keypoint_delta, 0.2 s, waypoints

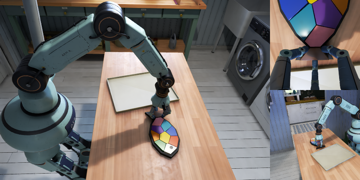R 149 773 636, -1 100 0, -93 -1 35, 41, tips 0 -29 146, 25 14 146, -25 14 146. Base. Camera 1604, 2 69 73, 100 -3 0

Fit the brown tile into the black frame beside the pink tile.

R500500500487500505514501496t500504498i495497498m505498498 B500499500
